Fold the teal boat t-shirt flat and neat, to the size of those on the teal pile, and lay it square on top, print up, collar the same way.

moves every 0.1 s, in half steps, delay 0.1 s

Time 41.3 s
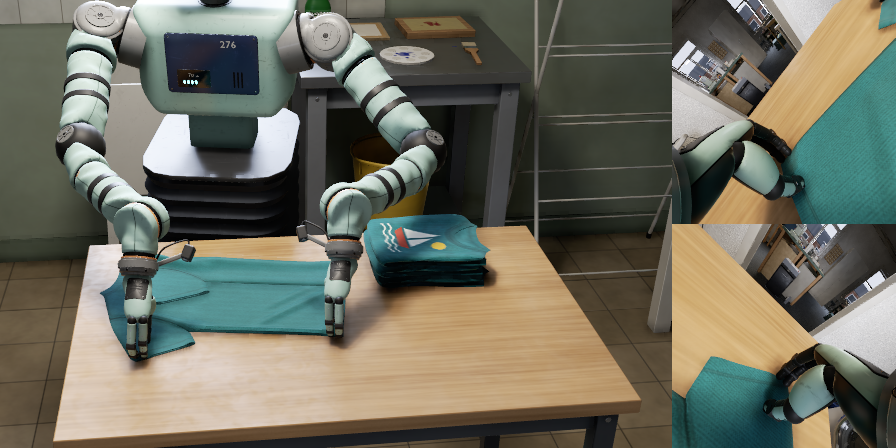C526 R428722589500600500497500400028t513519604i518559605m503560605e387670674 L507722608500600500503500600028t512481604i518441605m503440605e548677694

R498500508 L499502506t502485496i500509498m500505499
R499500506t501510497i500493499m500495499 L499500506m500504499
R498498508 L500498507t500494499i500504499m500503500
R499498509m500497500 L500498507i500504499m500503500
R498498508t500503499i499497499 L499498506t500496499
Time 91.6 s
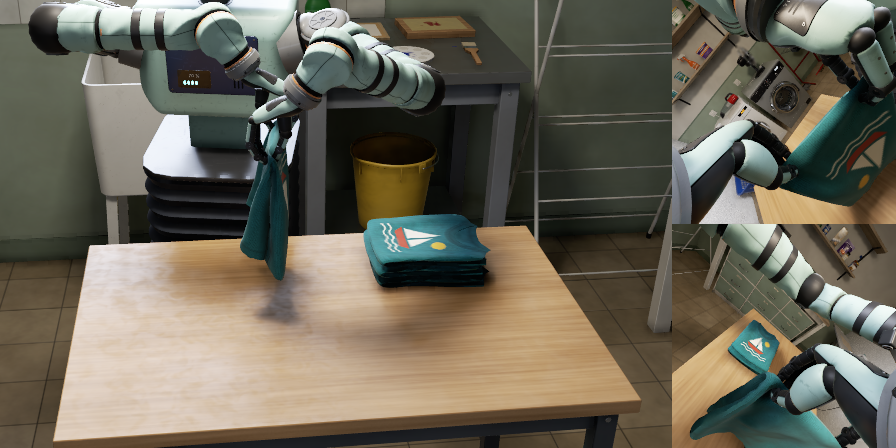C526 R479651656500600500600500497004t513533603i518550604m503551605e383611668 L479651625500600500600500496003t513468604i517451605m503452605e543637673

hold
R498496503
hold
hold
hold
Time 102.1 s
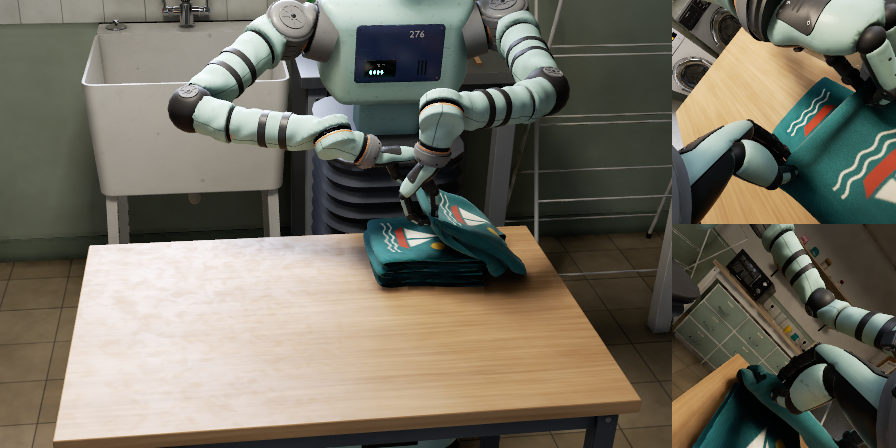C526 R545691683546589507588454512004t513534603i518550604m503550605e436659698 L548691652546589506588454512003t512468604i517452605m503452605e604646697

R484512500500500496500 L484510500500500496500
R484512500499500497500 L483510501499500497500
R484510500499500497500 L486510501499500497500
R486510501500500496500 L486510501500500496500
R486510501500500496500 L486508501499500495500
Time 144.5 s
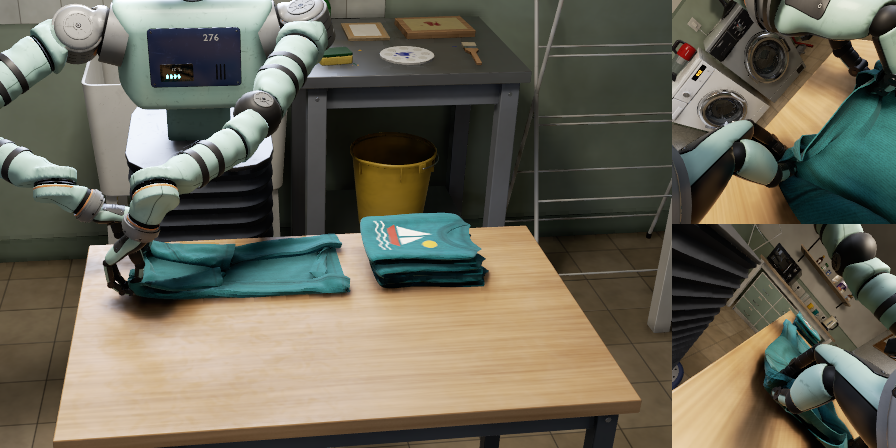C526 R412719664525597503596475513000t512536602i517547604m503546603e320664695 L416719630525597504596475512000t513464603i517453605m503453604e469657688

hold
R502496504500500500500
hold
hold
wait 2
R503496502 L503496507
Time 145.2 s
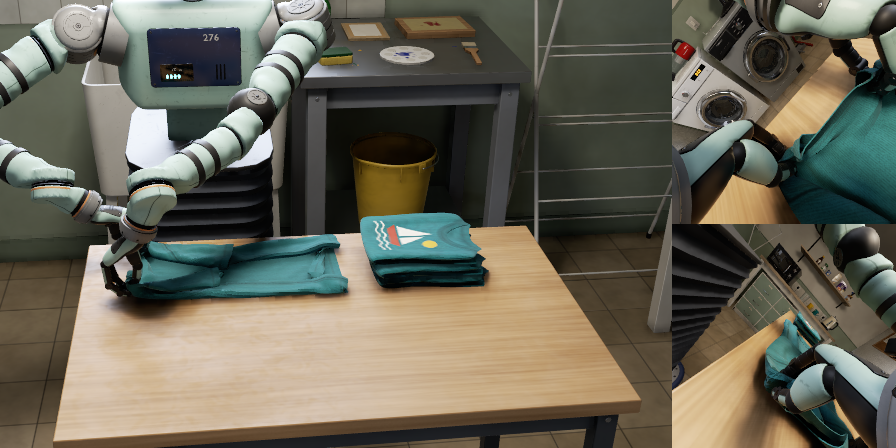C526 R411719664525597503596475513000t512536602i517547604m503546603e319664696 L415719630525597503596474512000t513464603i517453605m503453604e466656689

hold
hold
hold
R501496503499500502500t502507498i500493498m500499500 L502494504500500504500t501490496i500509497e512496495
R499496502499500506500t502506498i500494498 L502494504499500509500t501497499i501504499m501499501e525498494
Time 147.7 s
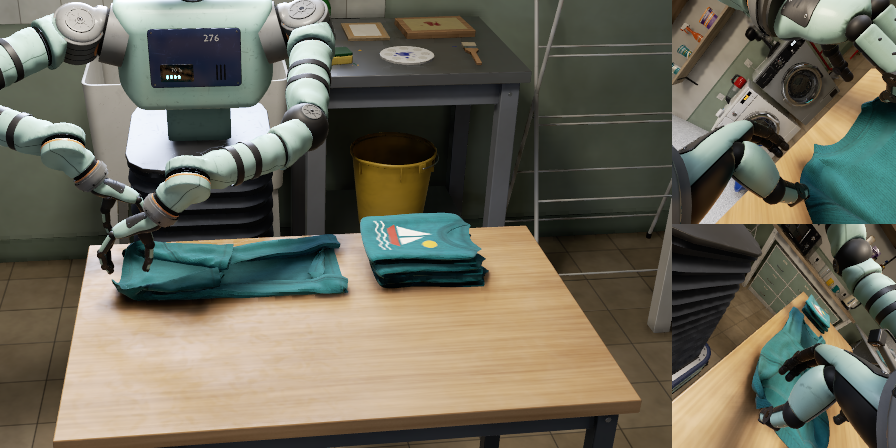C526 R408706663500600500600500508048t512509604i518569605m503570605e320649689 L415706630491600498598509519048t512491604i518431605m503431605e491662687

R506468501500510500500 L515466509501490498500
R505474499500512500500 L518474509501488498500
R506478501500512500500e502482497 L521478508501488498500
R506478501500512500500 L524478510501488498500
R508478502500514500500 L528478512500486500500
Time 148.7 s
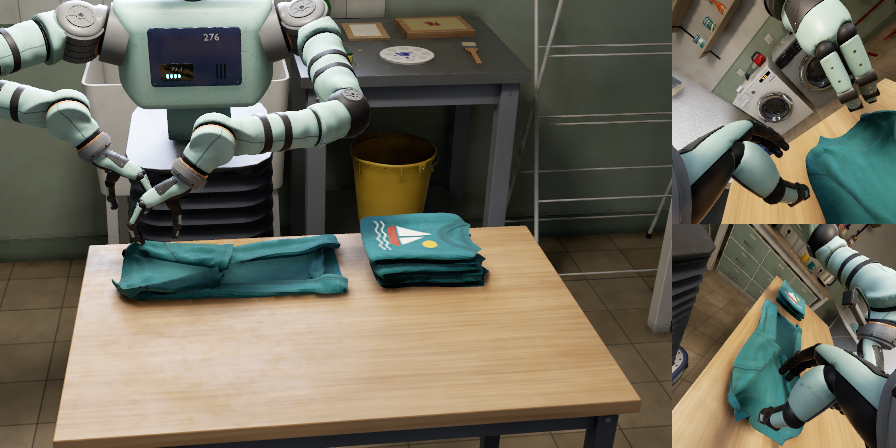C526 R410694663500600500598500481048t512509604i518569605m503570605e319640689 L429694635494600497590506543048t512491604i518431605m503430605e511655688

R509484501500520500500 L546482516501482498500
R509484501500520500500 L550484518502480497500
R509484501500520500500 L553486517502478497500
R509484501500522500500 L554484518501478498500
R511484502498524499500 L556484519503476499500
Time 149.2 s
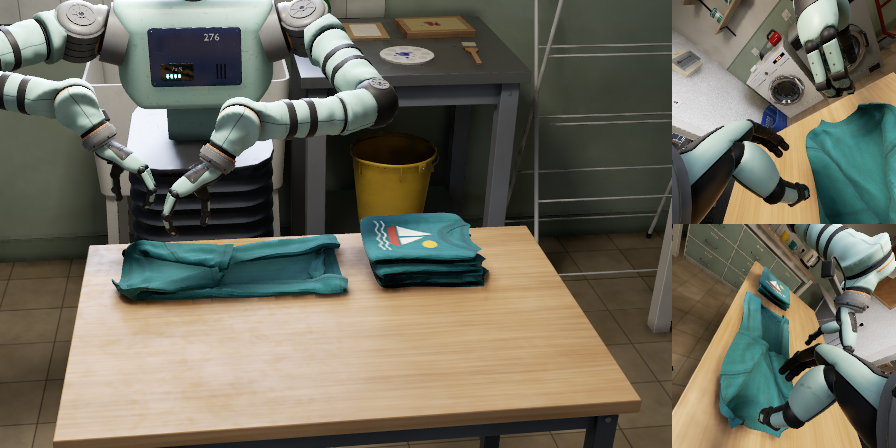C526 R413690662500600500593500463048t512509604i518569605m503570605e320638688 L442690639497600497579504561048t512491604i518431605m503430605e524651692

R511486502498526499500 L559486519503476499500
R509488501500526500500 L562488521501474498500
R510488499500526500500 L566488523501474498500
R510488499500528500500 L568488522503474499500
R511488502500528500500 L571490521504472498500
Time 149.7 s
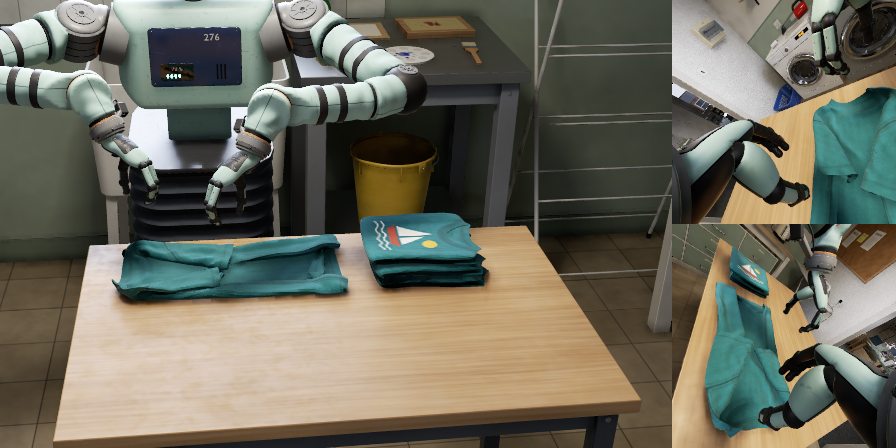C526 R415687661501600500580499440048t512509604i518569605m503570605e322638685 L460687644498600498562503578048t512491604i518431605m503430605e538647700

R512490500500528500500 L575490523502470497500
R510492499500530500500 L575490523501470498500
R510492499500532500500 L578492525503468499500
R512492500500532500500 L582492526503468499500
R512492500499534502500 L584494527501466498500
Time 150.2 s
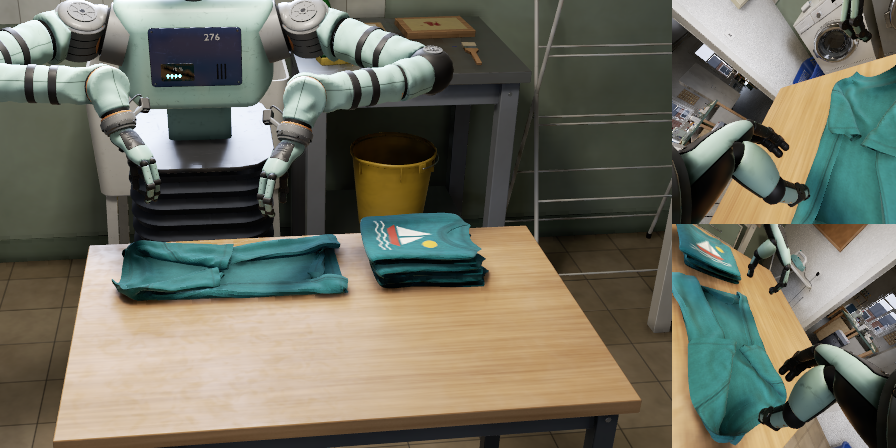C526 R418686661501600500560500420048t512509604i518569605m503570605e328638680 L481685651499600499536501593048t512491604i518431605m503430605e551642713

R512494500499536502500 L586496528501466498500
R512496500500536500500 L589496527501466498500
R512496500500534500500 L582496526503466499500
R506496501499520502500 L551496516503478499500
hold
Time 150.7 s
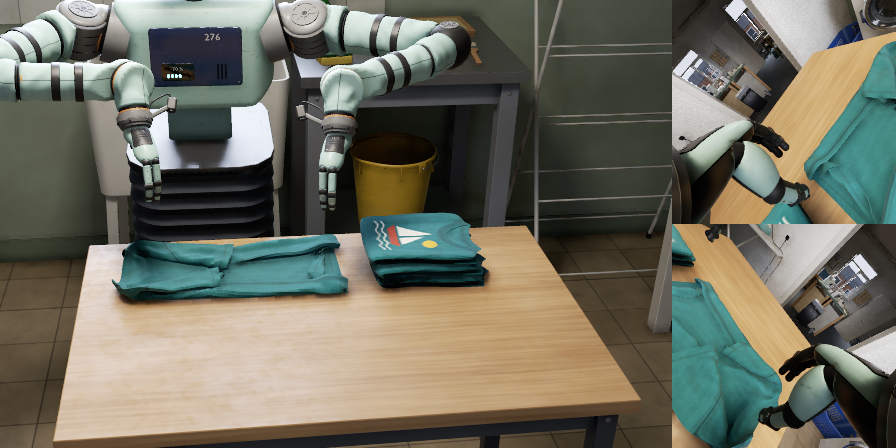C526 R422685660500600500531500405048t512509604i518569605m503570605e339636674 L504685657499600500505500600048t512491604i518431605m503430605e560634730

R497498501 L499496502
hold
hold
hold
L497498501
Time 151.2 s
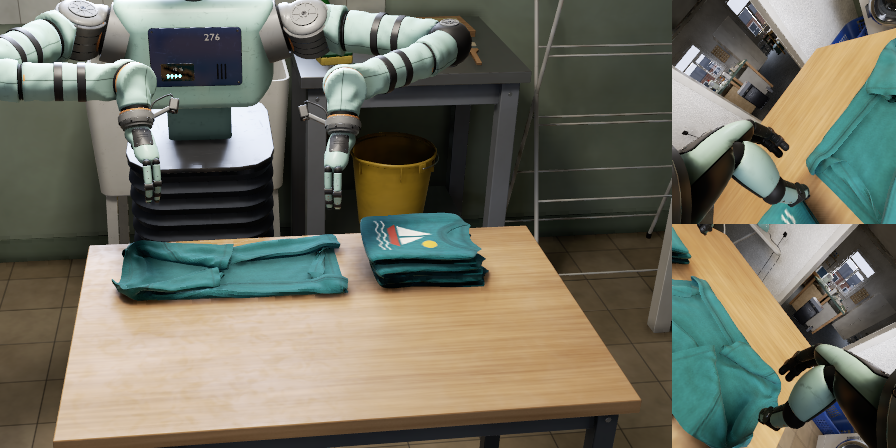C526 R421685660500600500531500405048t512509604i518569605m503570605e340635673 L505685658500600500504500600048t512491604i518431605m503430605e561633732

R498498503 L494498499
R496498502
hold
hold
hold
R517504503500486500500t501501500m500499500
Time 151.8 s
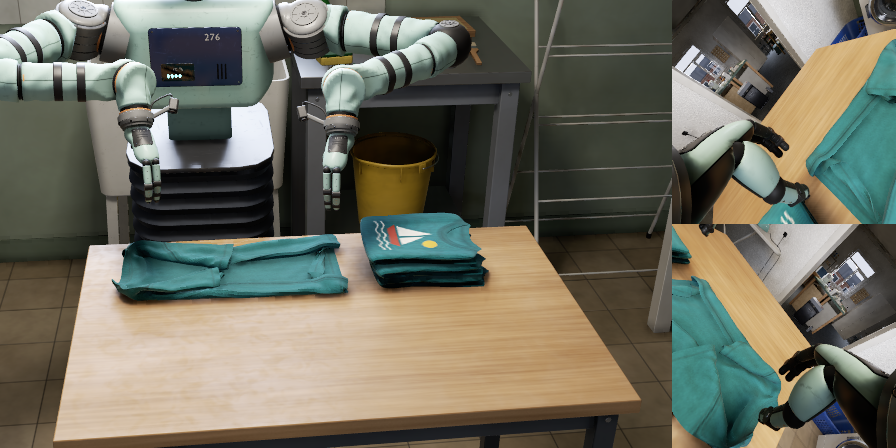C526 R421685660500600500531500405048t512509604i518569605m503570605e340635673 L504685657500600500504500600048t512491604i518431605m503430605e561634731

R534510502500472500500t501502500m501500500
R538514502501468498500i500499500m500499500
R536514503501468498500t500502500i500498500m500498500
R534514502500470500500t500505500i500497500 L499496502
R533514503500472500500t500502500i500498500m500498500
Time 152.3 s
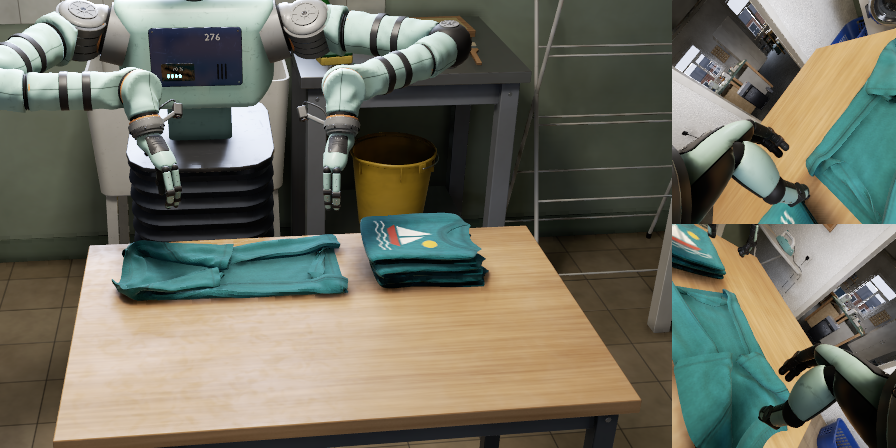C526 R429688660500600500552500414046t513510604i518569605m503569605e343641672 L504685657500600500504500600048t512491604i518431605m503430605e561634731

R533514503499472497500t500503500i500498500
R531514502499472497500t499500500m500498500
R527516502500474500500t499500500
R527516502500476500500i500499500m500498500
R527516502498478499500t500504500i500497500m500499500
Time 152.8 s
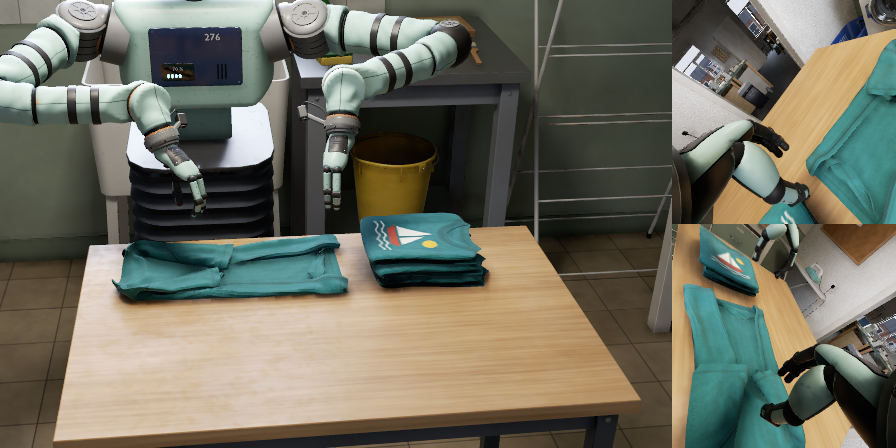C526 R439693660499600500573501431040t512513604i518566605m503566605e347646671 L504685657500600500504500600048t512491604i518431605m503430605e561634731

R525516501499478497500t500501500i500498500m500499500
R522516502501478498500t501504500i500498500m500499500
R521518503500480500500t501500500i500500501m500500501
R520518502500482500500t501504500i500497500m500499500
R518516501500482500500t499500500i500499500m500498500
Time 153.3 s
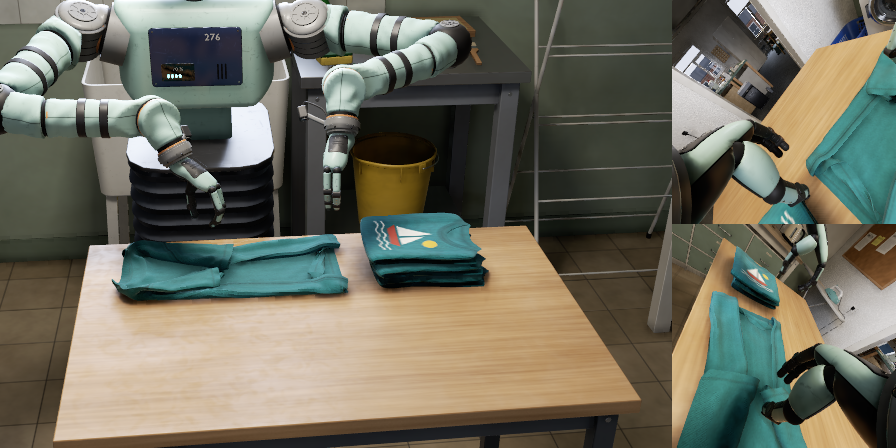C526 R446699660499600500585501448036t513516604i518564605m503565605e352651671 L504685657500600500504500600048t512491604i518431605m503430605e561634731

R515518502498482499500t499500500
R515518502499484497500i500499500m500498500
R513518501501486498500i500499500
R511518502500486500500
R510518503500488500500t501505499i500497499m500498499
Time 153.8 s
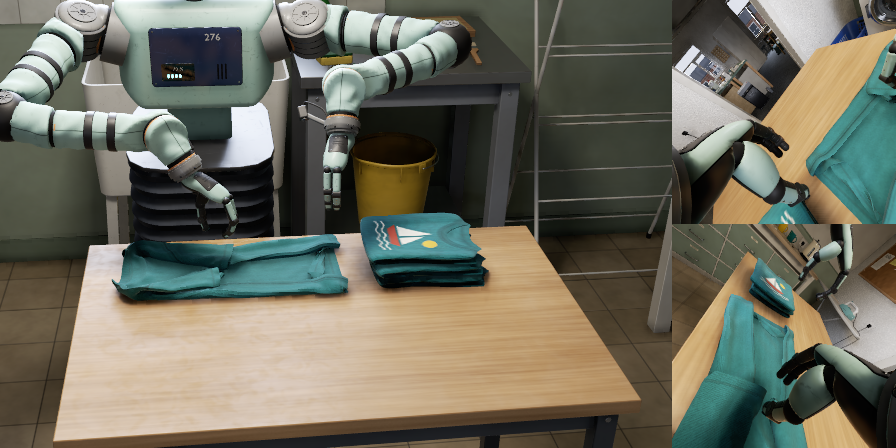C526 R451705660500600500593500463033t512516604i518562605m503562605e356654670 L504685657500600500504500600048t512491604i518431605m503430605e561634731

R508518502498488499500t500501500i500499500m500499500
R506520501498488499500
R504522500500490500500
R504524500500492500500
R504524500500492500500
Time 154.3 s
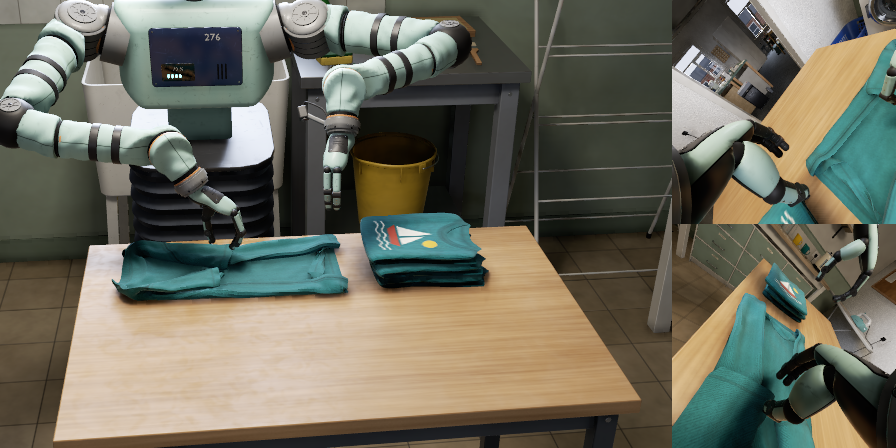C526 R454711660500600500597500474031t512518604i518561605m504561605e358657671 L505685657500600500504500600048t512491604i518431605m503430605e561634731

R503522502500494500500
R501518503500496500500
R499514502
R498510503
R498510503
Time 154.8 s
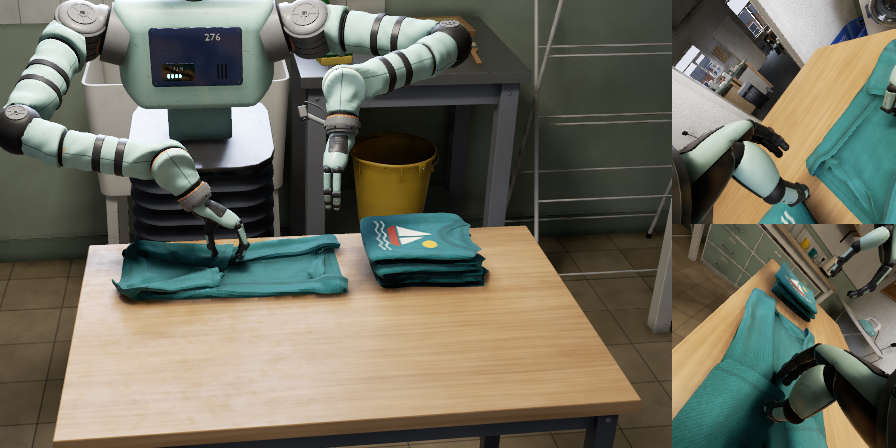C526 R455717660499600500598501479031t512517604i518561605m504561605e360661672 L505685657500600500504500600048t512491604i518431605m503430605e561634731

R499508502
R497506501
R497506501
R499504502
R499502502
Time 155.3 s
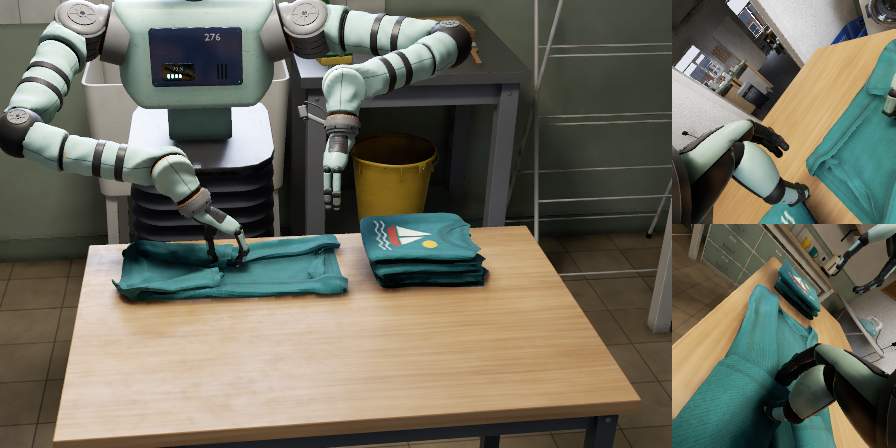C526 R455721660499600500598501479031t512517604i518561605m504561605e360663672 L505685657500600500504500600048t512491604i518431605m503430605e561634731

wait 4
Rt501501500
R497498501
hold
hold
R496496502t500502500i500498500m500498500
R493496503t500506499i500496499m500498499
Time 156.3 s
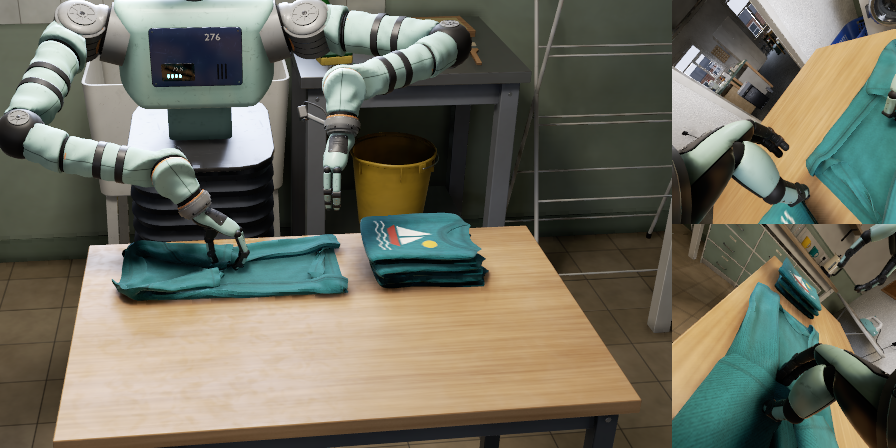C526 R454721660499600500598501479031t513518604i518561605m504561605e360663673 L505685657500600500504500600048t512491604i518431605m503430605e561634731

R493498503t500512498i500492499m500496499
R493498503t501516495i500489497m500494498
R493498503t501514496
R493498503t501510497i500493498m500495499
R492496502
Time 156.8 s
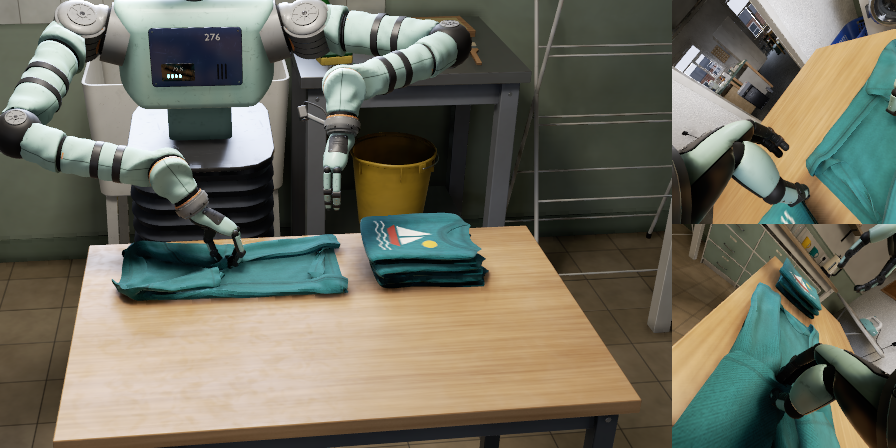C526 R453721660499600500598501479006t514534601i518549603m504555603e359663673 L505685657500600500504500600048t512491604i518431605m503430605e561634731

R492496502i500497500m500497500
R493498503t500503499m500497500
R493498503t500504499i499496499m500497500
Rt500505499i499495499m500497500
hold
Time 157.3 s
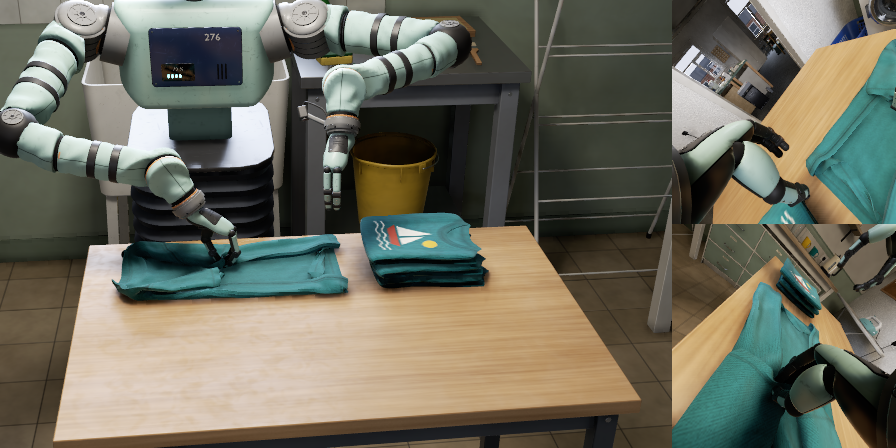C526 R452721660499600500598501479001t514536601i517548603m504550603e357663673 L505685657500600500504500600048t512491604i518431605m503430605e561634731

Rt500506499i500494499m500498500
Ri500493498m500498500
Rt501507498m500497500
Rt501508497i500492497
Rm500497499
Ri500491497
Ri499491497
Rt500509497
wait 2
R496490502i500490497m500498500
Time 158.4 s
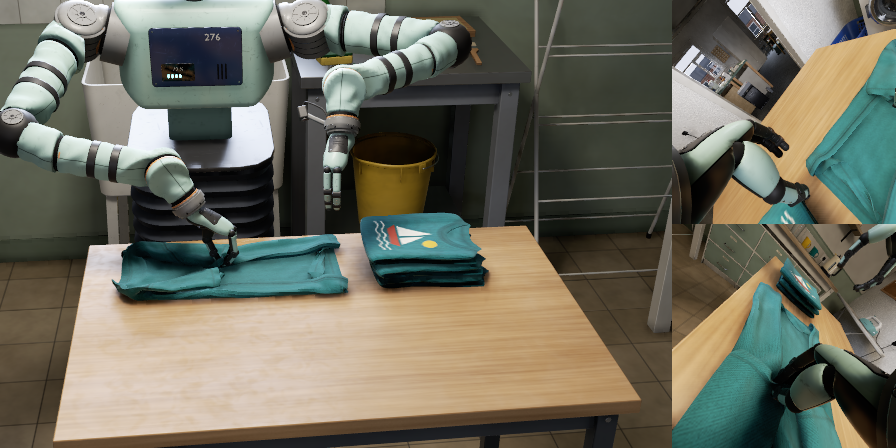C526 R452721660499600500598501479000t513536602i517548605m503546603e357663673 L505685657500600500504500600048t512491604i518431605m503430605e561634731

R496482502t501509496
R499480502
R499480502t501510496i499490496m500497499
R496480502500502500500
R495480504500504500500
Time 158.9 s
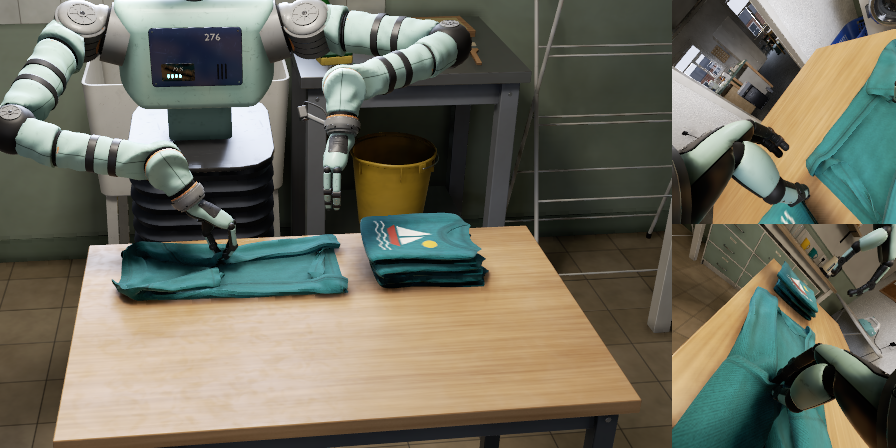C526 R451717661499600500598501478000t513536602i519547605m503545604e357661672 L505685657500600500504500600048t512491604i518431605m503430605e561634731

R494478506500508500500
R490478508498510499500t501511496
R487478511500512500500i498490496
R486478512500516500500
R485476514500520500500
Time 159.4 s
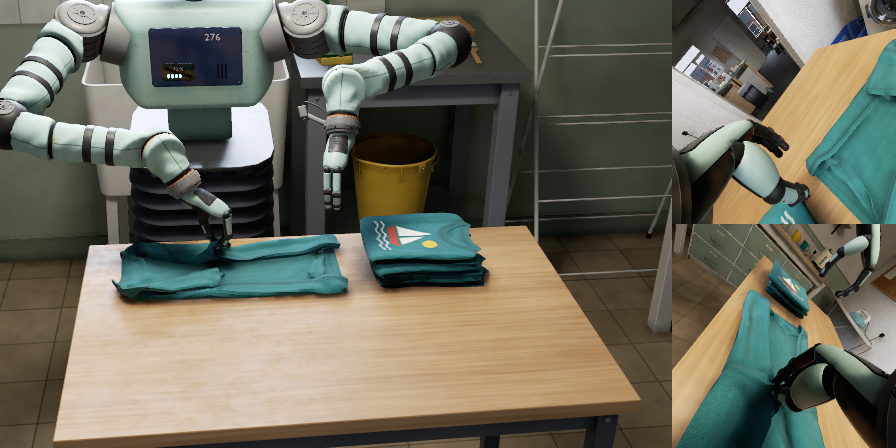C526 R449712662499600500595501469000t513536603i518547605m503545604e354659672 L505685657500600500504500600048t512491604i518431605m503430605e561634731

R485478514501518498500
R490486508500512500500
hold
R499496502500500500500
hold
hold
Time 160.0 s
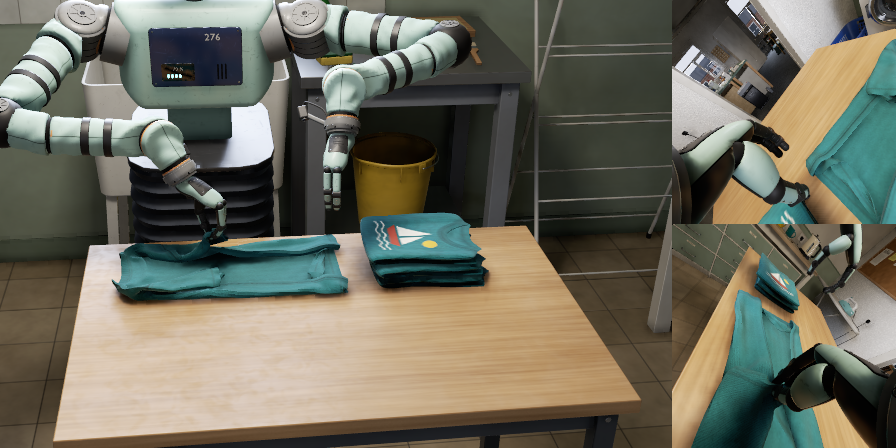C526 R447709664500600500591500459000t512537603i517547605m503545604e352658673 L505685657500600500504500600048t512491604i518431605m503430605e561634731

R491490507500508500500 L498504511498498499500
R485480510500516500500 L498512520498496499500
R483476509500518500500 L497512524500494500500
R483476509500518500500 L499512525500494500500
R483478509500518500500 L498514522500494500500
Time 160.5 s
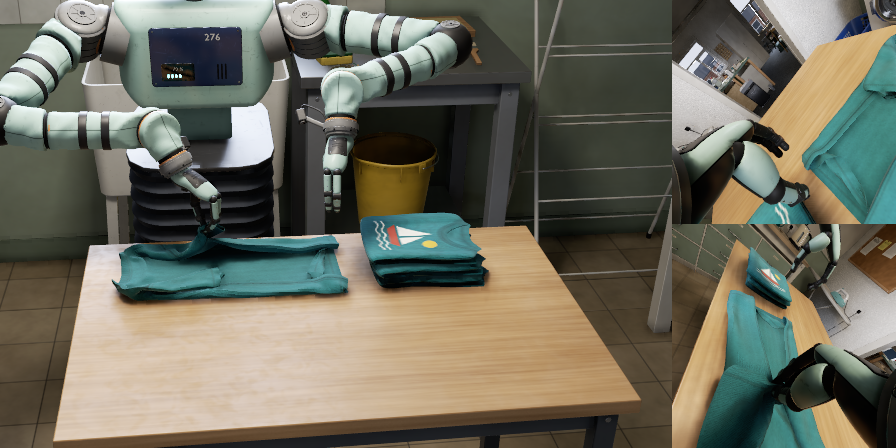C526 R444705665500600500586500449000t512537603i517547605m503545604e350657673 L504688661500600500501500600048t512491604i518431605m503430605e561634733

R483478509500518500500 L498514522500494500500
R483478509500518500500 L498514522500494500500
R483478509500518500500 L498514522500494500500
R485476510500518500500 L497514524501494498500
R485476510500518500500 L498512522501496498500
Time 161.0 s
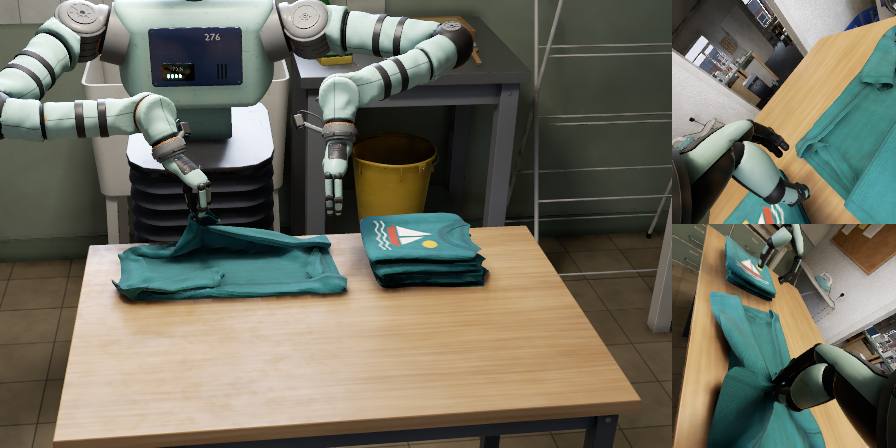C526 R440699667500600500575500434000t512537603i517547605m503545604e348654673 L504693667500600500495500600048t512491604i518431605m503430605e562636735

R483478509499518502500 L498512522500496500500
R483478509499520502500 L498514522500494500500
R483476509500520500500 L498514522500494500500
R483476509500518500500 L498514522500494500500
R483478509500518500500 L497514524500494500500
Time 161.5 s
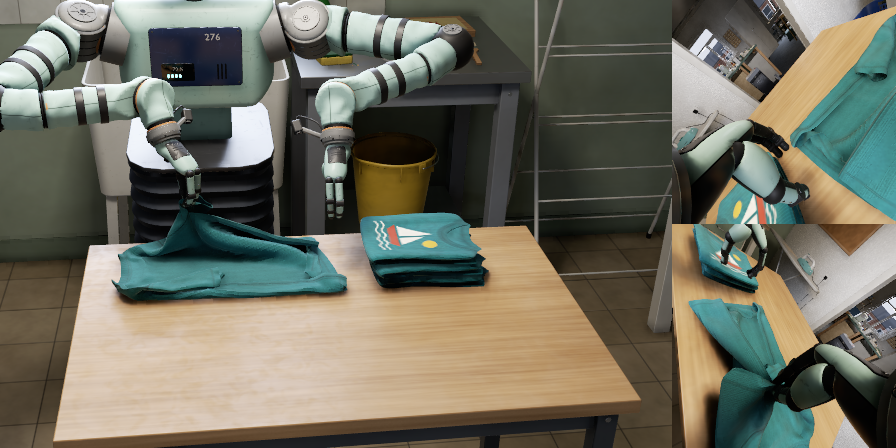C526 R436693669500600500562500422000t512537603i517547605m503545604e348650672 L505697673500600500490500599048t512491604i518431605m503430605e563637738

R486480508502516501500 L498512522500494500500
R491486507500510500500 L499506513
R496494502
hold
hold
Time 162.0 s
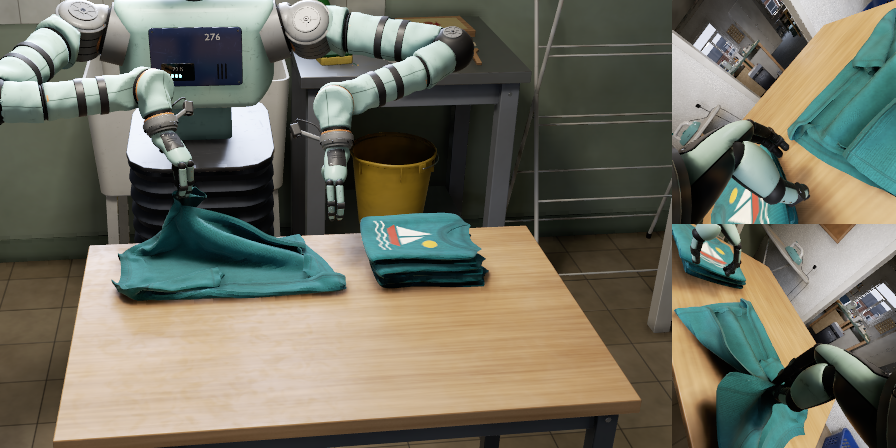C526 R434690670500600500554500416000t512537603i517547605m503545604e348647671 L505700676500600500487500599048t512491604i518431605m503430605e563639739

hold
hold
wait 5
L483500497515500502500t500499500i500501500m500501500
L466502491530500504500t500497500i500502500m500502500
L461502488535500504500t501495500i500503500m500501500
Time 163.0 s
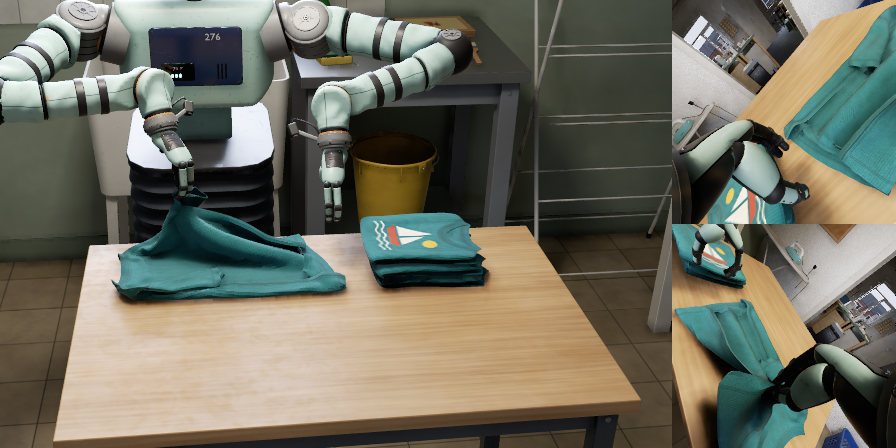C526 R434690671500600500554500416000t512537603i517547605m503545604e348647671 L502701676499600508487492599048t512491604i518431605m503431605e562640737

L462502489535500504500t500498500i500502500m500502500
L464502490532500505500t500497500i500502500
L467504492530500504500t500492499i500505499m500504499
L469504493528502503500t500501500i500501500m500501500
L471506494526500504500t500496500i500503500m500502500
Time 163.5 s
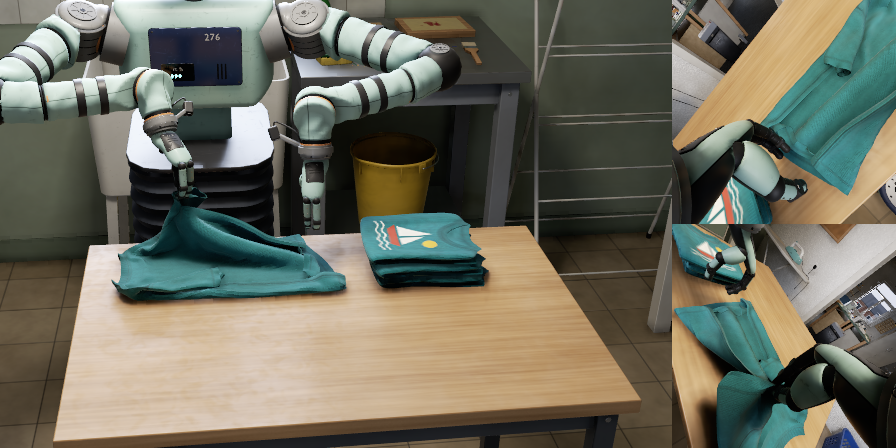C526 R434690670500600500554500416000t512537603i517547605m503545604e348647671 L492702673495592539488461591037t513484604i518436605m503434605e555642720

L474508494523500504500t500500501
L475508495521500503500t500498500i500501500
L477508496520500502500t500493499i500504500m500503500
L481510496518500501500t500497500m500505500
L485510498515500502500t500499500i500501500m500501500
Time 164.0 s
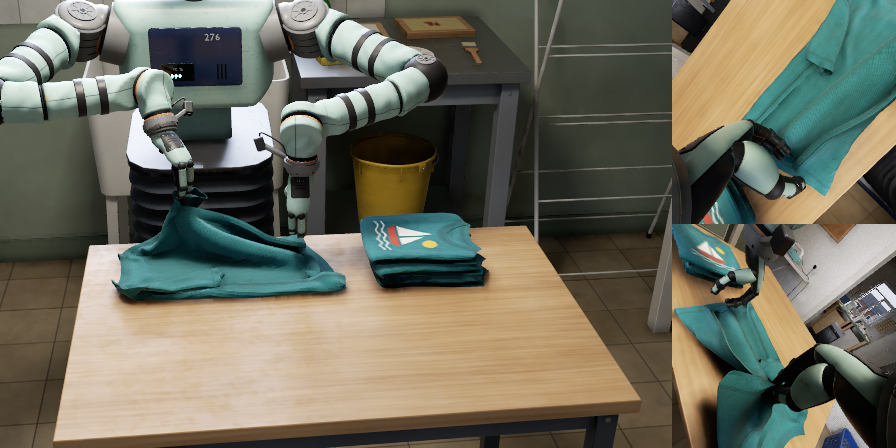C526 R434690670500600500554500416000t512537603i517547605m503545604e348647671 L486705672492581558489442580031t513481604i518438605m503436605e548645710

L487510499512500503500t500495500i500503500m500502500
L491510499511500502500t500499500i500502500m500503500
L494510499507500500500t500496499i500503500m500502500
L495514501504500500500t500501500i500501500
L496516502504500500500m500501500
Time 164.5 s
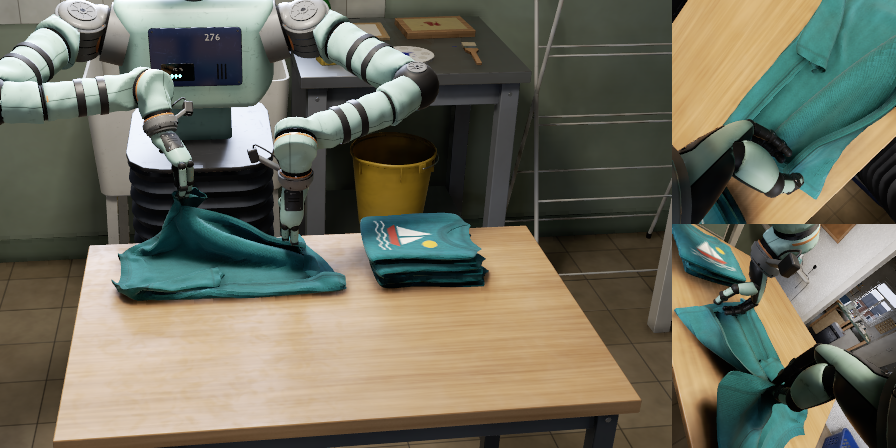C526 R434690670500600500554500416000t512537603i517547605m503545604e348647671 L483709672492574566490433574024t513478604i518442605m503440605e543647706

L499518502504500500500
L499520502504500500500
L499520502t500501500
L499520502502500501500
L498516503
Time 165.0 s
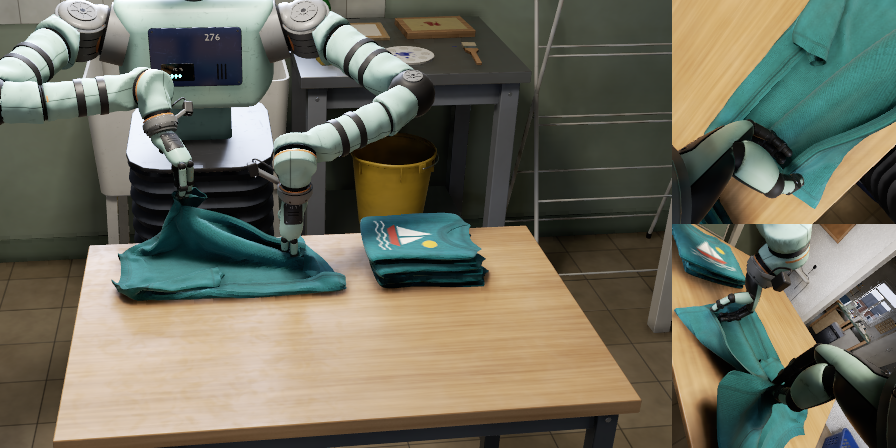C526 R434690670500600500554500416000t512537603i517547605m503545604e348647671 L483715672491571569491430571025t513479604i518442605m503441605e541651705

L498510503
L498502503500500500500
L499500506
L498498508
L498498511
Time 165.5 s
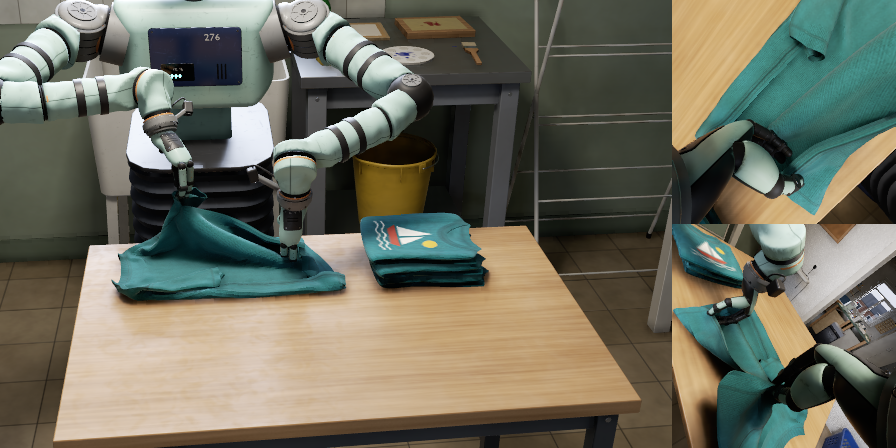C526 R434690670500600500554500416000t512537603i517547605m503545604e348647671 L482717672491571570491429570025t513480604i518442605m503441605e541653705

L499498513
L498498515
L497498517
L497498517
hold
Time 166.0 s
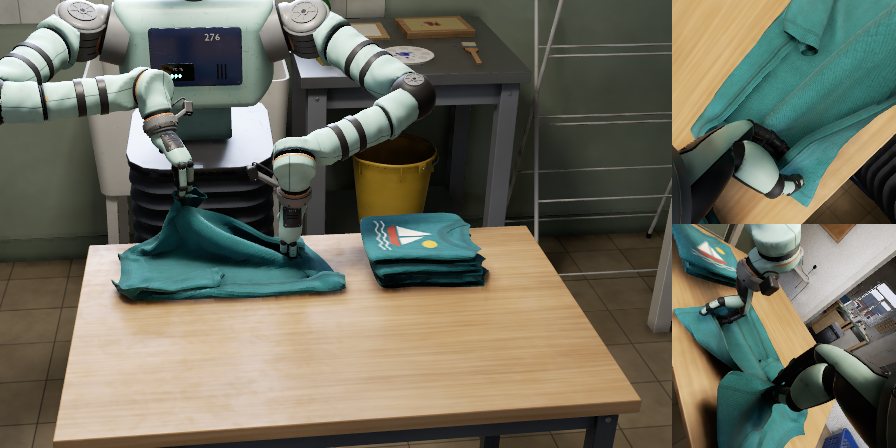C526 R434690670500600500554500416000t512537603i517547605m503545604e348647671 L482717676491571570491429570025t513480604i518442605m503441605e542653706

L500496504
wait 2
Lt500498500i500501500m500502500
Lt500496500i500502500m500501500
L498498503t500498500i500501500m500502500
Lt500496500i500502500
Lt500501500i500500501
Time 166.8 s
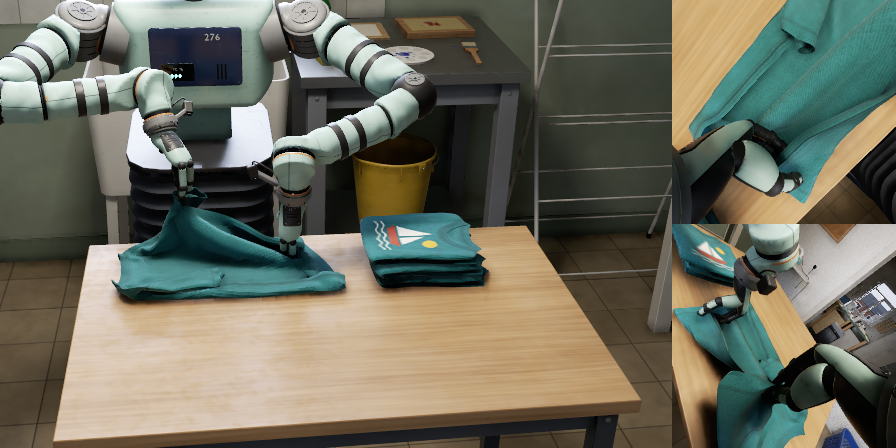C526 R434690670500600500554500416000t512537603i517547605m503545604e348647671 L482718677491571570491429570021t513477604i518443605m503443605e543653707

Lt500499500i500502500m500502500
Lt500497500
Lt500499500i500503499
L500498504t500498500
Lt500493498i500506499m500503499
L498496503t500499500i500499500m500501500
Lt500495499i500502500m500502500
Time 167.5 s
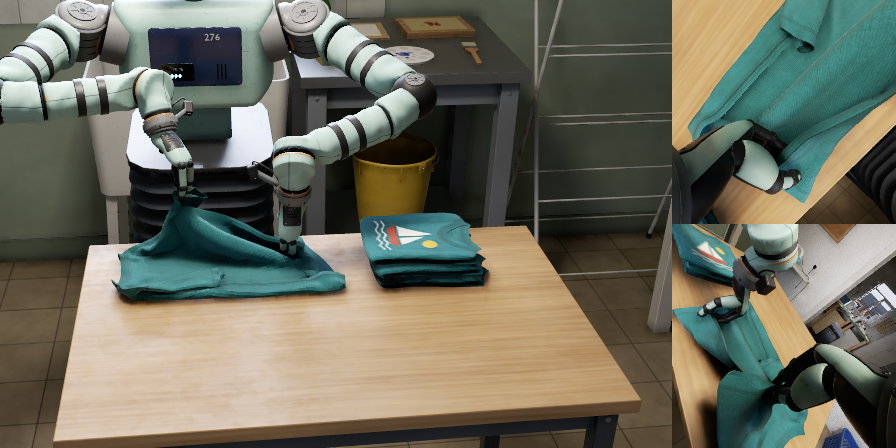C526 R434690670500600500554500416000t512537603i517547605m503545604e348647671 L482718677491571570491429570012t513472604i518448605m503446605e543653707

Lt500502501i500500501
L500498504t500499500i500501500m500501500
Lt501494498i500504498m500502499
Lt500501500i500501500m500500501
Lt500496499i500503500m500501500
Lt499503502i500498502m500501501
Lt500501501i500499500m500501500
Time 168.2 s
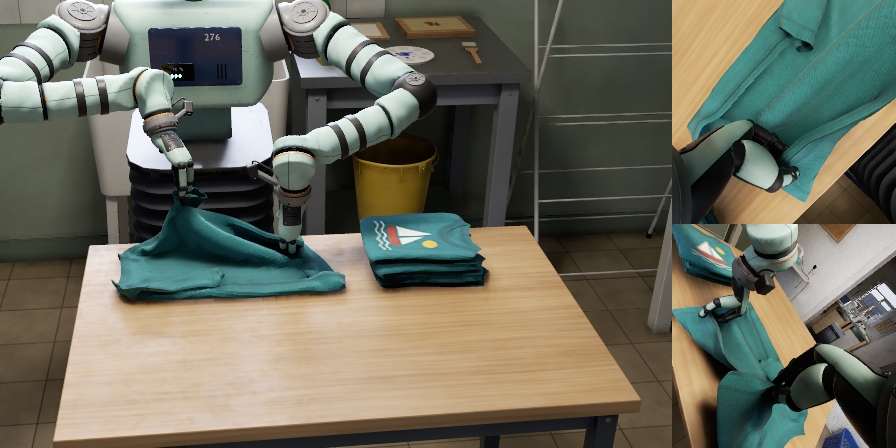C526 R434690670500600500554500416000t512537603i517547605m503545604e348647671 L482718678491571570491429570007t513469603i518451605m503448605e543653707

Lt500495499i500503499m500503499
Lt500499500i500503500m500504500
Lt500497499i500503499m500501499
Lt500501501i500499501m500501501
Lt500499500i500501500m500501500
Lt501493498i500504499m500503499
Lt501487495i499510497m500505498
Lt501487495i499509496m500505498
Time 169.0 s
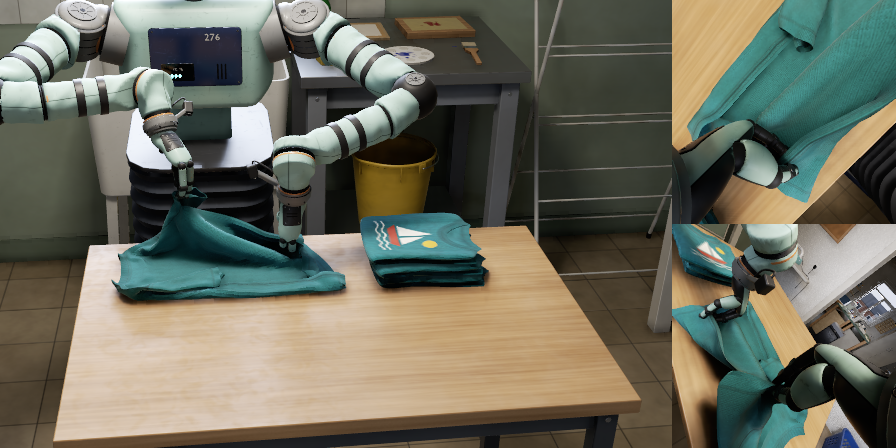C526 R434690670500600500554500416000t512537603i517547605m503545604e348647671 L482718678491571570491429570000t513466603i518454605m503453605e543653707

hold
L499498502t502488495i500509496
hold
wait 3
R506506494500498500500 L505494503497500498500
R514516488 L512492503494500499500
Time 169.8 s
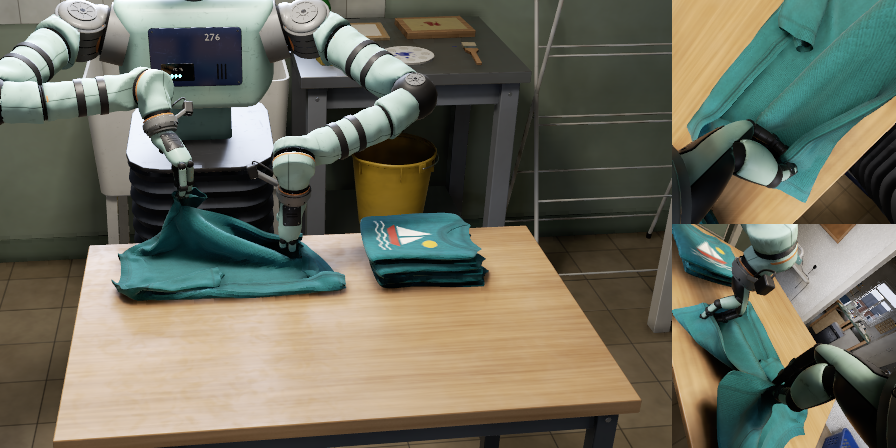C526 R434690670500600500554500416000t512537603i517547605m503545604e348647671 L482718678491571570491429570000t513465603i518454605m503455604e543653707

R516518484500496500500 L515492502493500500500
R516518484 L514494504493500500500
R516518484500496500500 L512494503492500498500
R516518484500496500500 L512492503492500498500
R516518484498496499500 L514492504494500499500
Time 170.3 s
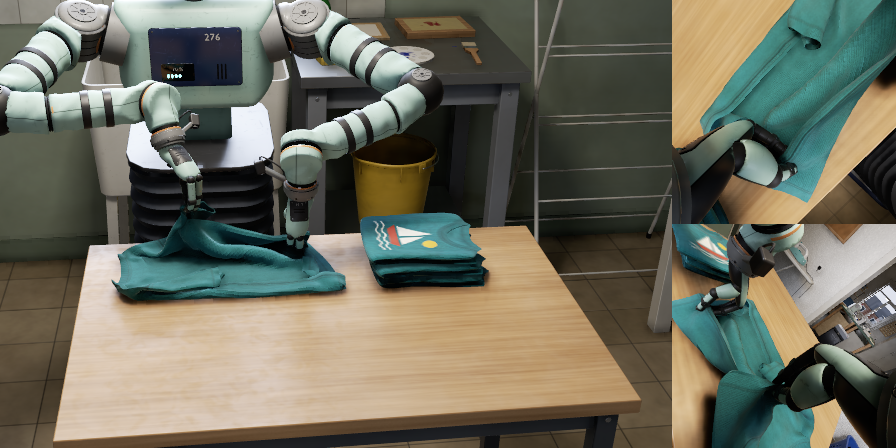C526 R438696666500600501557501418000t512537603i517547605m503545604e351651671 L486717678492576565490435575000t513465603i518453605m503455604e546651710

R516520484 L514492504494500499500
R515518483500496500500 L512492503494500499500
R516518484 L512494503491500499500
R516518484498496499500 L512494503491500499500
R515516486 L512492503494500499500
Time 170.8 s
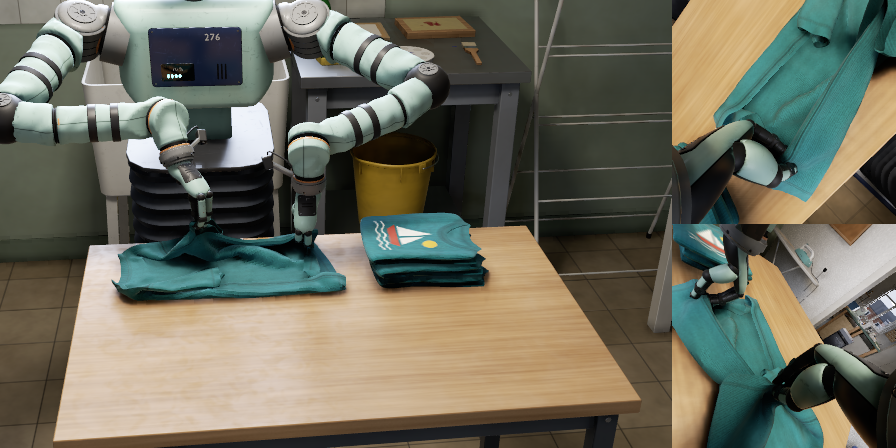C526 R443702660499600501560501420000t512537603i517547605m503545604e355656671 L490716678492580559490440579000t513465603i518453605m503455604e550650714

R507510492 L508494502
hold
R499496502
hold
hold
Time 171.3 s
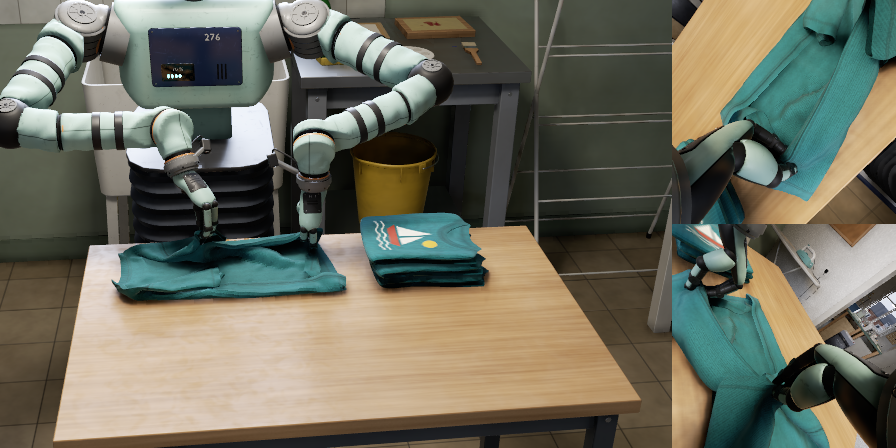C526 R445705658500600500561500421000t512537603i517547605m503545604e356658671 L492715678493582557489442581000t513464603i518453605m503455604e551649716

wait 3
R487496502500504500500t502509496i500490496
R476494502500508500500t502506498i500492497m500499500
R471492501500510500500t501503499i500494498
R471492501500512500500t501502499i499495498m501500500e481490500
R473494502500510500500t501501500i499496499
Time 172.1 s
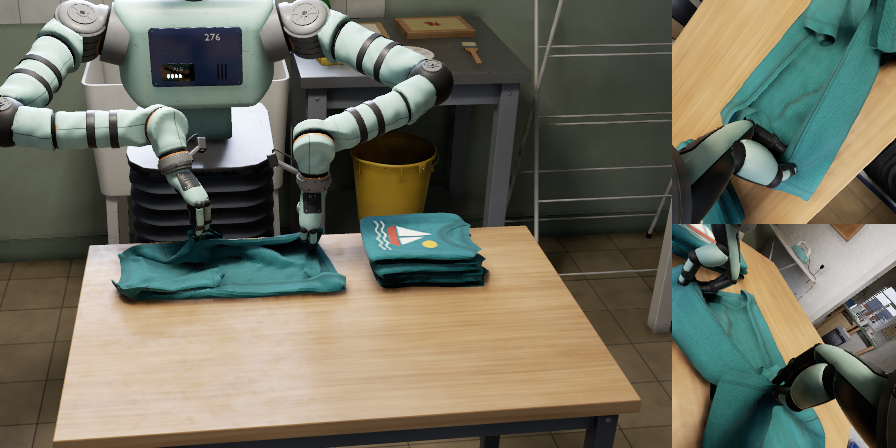C526 R441704658500600500557500418000t513536603i518547605m503546604e353657672 L492715678493582557489442581000t513464603i518453605m503455604e551649716

R476494502500510500500t501501500
R477492500500510500500t501500500i500497499
R478494501500508500500m499500500
R480496502500506500500i500498499
R482496503499506502500t500501500
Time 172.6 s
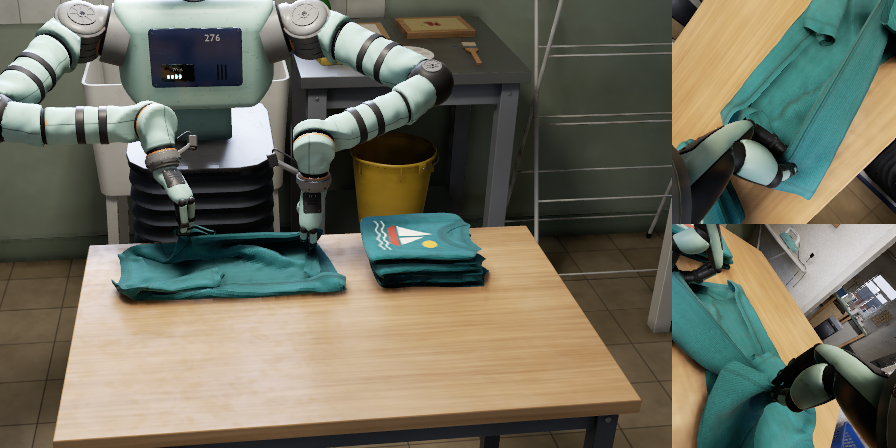C526 R435703658500600500549500413000t513534603i518546605m504546604e348655673 L492715678493582557489442581000t513464603i518453605m503455604e551649716

R485494502499506502500
R486494503502504501500t500501500
R485496502502504501500
R485496502500504500500
R486496503500504500500
